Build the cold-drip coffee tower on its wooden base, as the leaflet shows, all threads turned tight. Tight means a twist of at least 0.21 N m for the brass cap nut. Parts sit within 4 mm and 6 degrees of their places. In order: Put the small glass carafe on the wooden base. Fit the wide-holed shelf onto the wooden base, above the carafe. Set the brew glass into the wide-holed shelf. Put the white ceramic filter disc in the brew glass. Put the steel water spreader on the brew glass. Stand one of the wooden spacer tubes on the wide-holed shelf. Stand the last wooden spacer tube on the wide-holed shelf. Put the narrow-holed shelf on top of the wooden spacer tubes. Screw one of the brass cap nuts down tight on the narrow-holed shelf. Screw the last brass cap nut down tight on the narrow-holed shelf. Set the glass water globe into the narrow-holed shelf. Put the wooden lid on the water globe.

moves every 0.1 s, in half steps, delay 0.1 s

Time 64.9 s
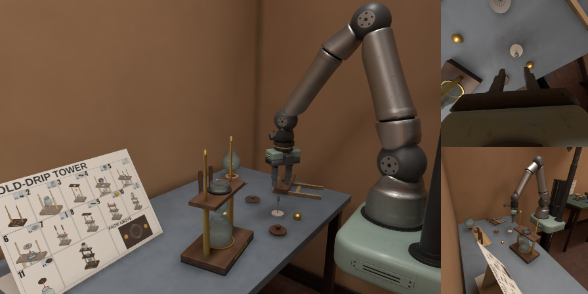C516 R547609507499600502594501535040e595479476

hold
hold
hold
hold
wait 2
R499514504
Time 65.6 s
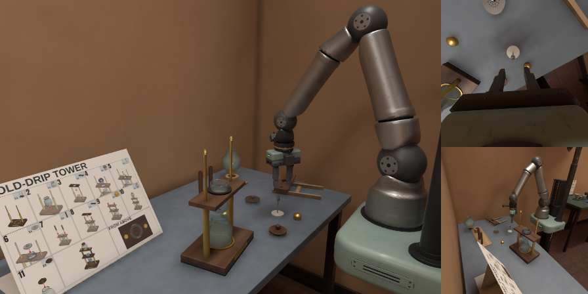C516 R549610509500600500594500534040e594480478

R495532507
R492552511
R492560515
R494552513
R497534509
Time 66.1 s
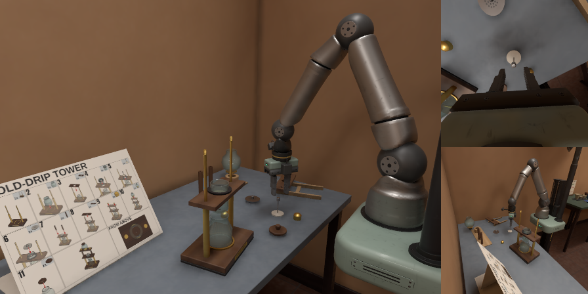C516 R547621511500600500594500534040e588485486

R499516504
hold
R500500500
hold
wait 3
R500500500500500500460
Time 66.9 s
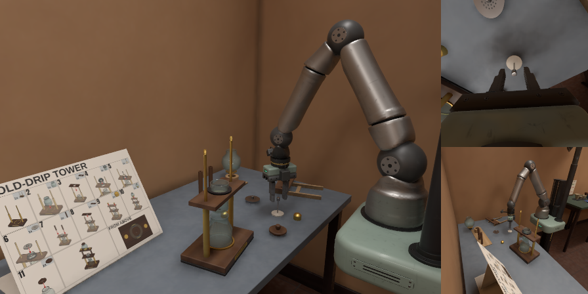C516 R547625513500600500594500534040e585488490

hold
hold
hold
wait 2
R500492498
R500476498
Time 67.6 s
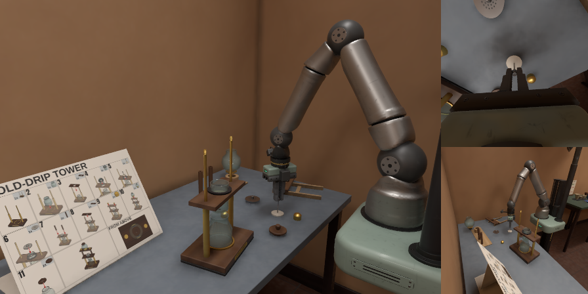C516 R547625513500600500594500534010e585488490

R499460496
R496452490
R489450471500504500500
R479450445500506500500
R474450425500506500500
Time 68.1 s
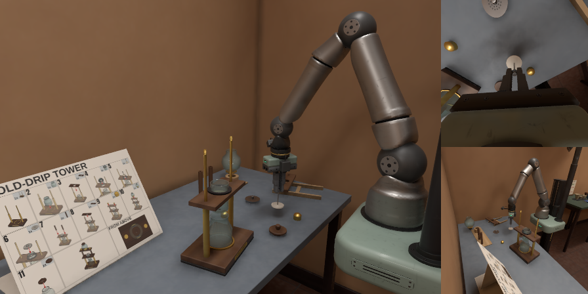C516 R546615509500600500595500533010e591482482

R471450417498508500500
R471450416498508500500
R468450414500508500500
R468450414500508500500
R469450416498508500500
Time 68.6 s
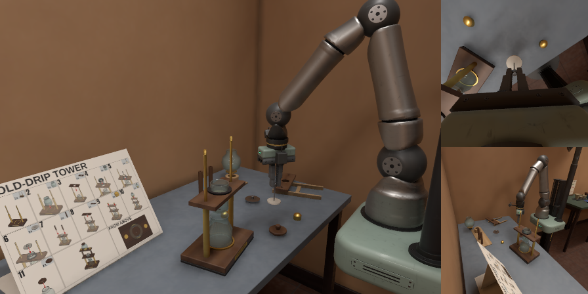C516 R538601487500600501597500526010e596476464

R467448416498510500500
R465448418500510500500
R459448421500508500500
R454450424498508500500
R445448430498508500500
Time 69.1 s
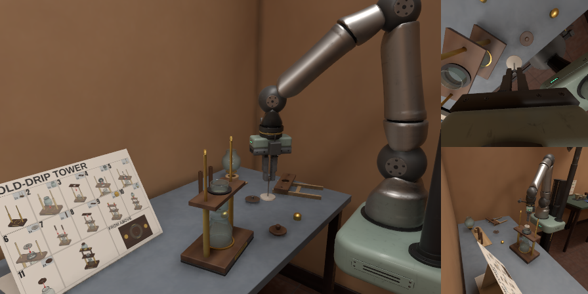C516 R528586464500600501598500517010e601474454

R440448437500508500500
R431450444500508500500
R424452453498508500500
R420456466498508500500
R420462478500506500500
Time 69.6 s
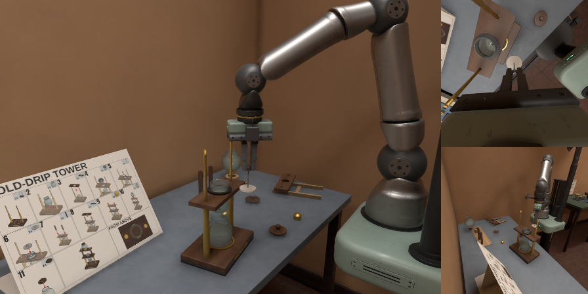C516 R511572447500600500600500509010e593476456

R429470489500504500500
R451482498
R474490500500502502500
hold
R498498500
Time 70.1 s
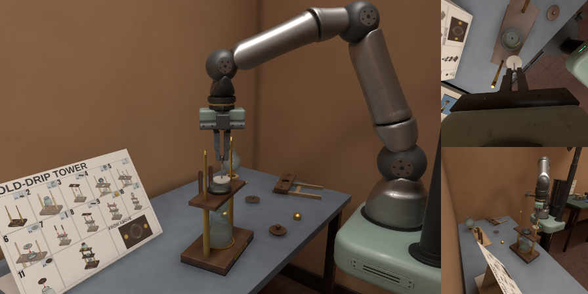C516 R495565444500600500600500506010e580480460

hold
R500500500
hold
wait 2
R498502514
R499506533
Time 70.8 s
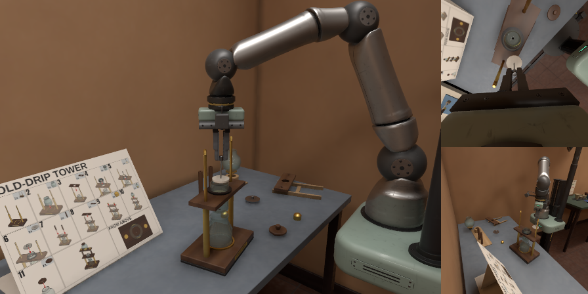C516 R495565444500600500600500505010e580480460

R498510551500500498500
R497512559
R496518549500500498500
R499524531
R498526514
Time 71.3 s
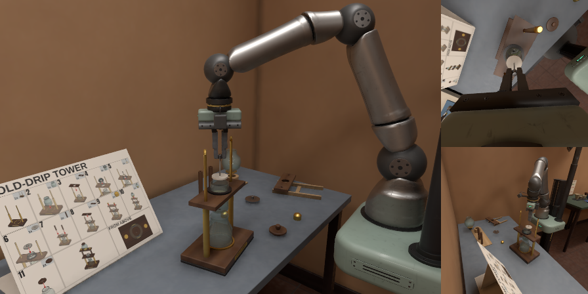C516 R494568456501600500600499506010e579481464

R501524504
R500528500
R500536500
R500550500
R500560500
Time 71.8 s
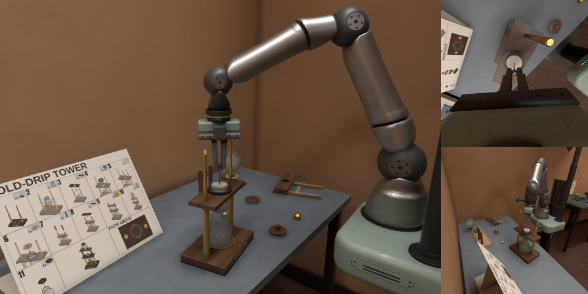C516 R493576458501600500600499506010e576483466

R500558500
R500550498
R500534498
R500522500
hold
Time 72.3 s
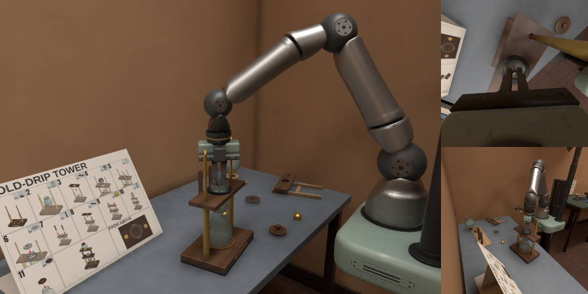C516 R493590458501600500600499506010e570486468

R500502500
hold
hold
R500500500500500500510
hold
hold
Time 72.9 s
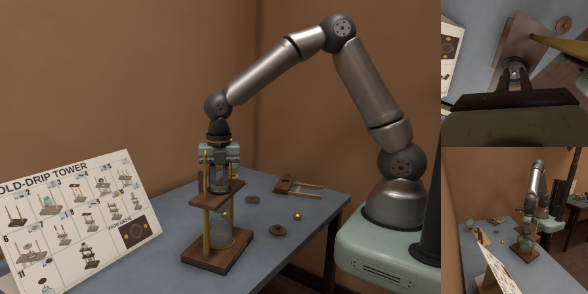C516 R494591458501600500600499506020e570487468

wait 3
R500484500
R500464500
R502446500
R508438499500500500503
R524452496502500500500
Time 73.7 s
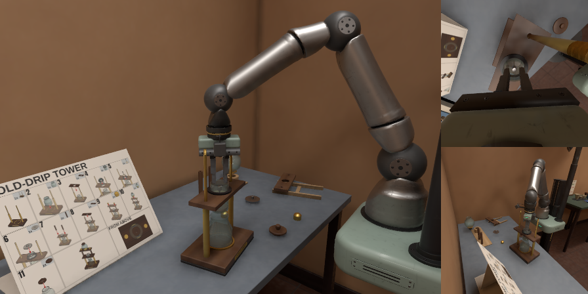C516 R494584458501600500600499506020e573485467

R542474496504500499506
R564498492506500501500
R585514489510498500505
R597520489512498500500
R596522493512498500506
